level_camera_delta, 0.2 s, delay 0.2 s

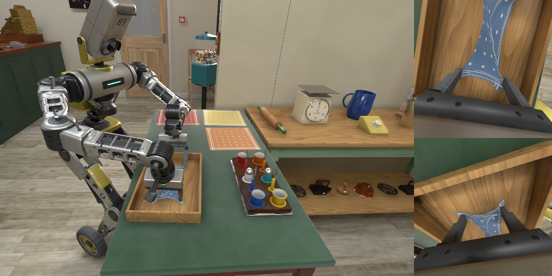R -108 521 570, 0 96 29, -100 0 3, 76. L -117 521 763, 0 95 -31, -100 0 -1, 92. Base. Camera 543, 2 46 89, 100 -4 0

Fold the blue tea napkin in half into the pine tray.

R501502499500500501503 L501517502503500500501 B500500500
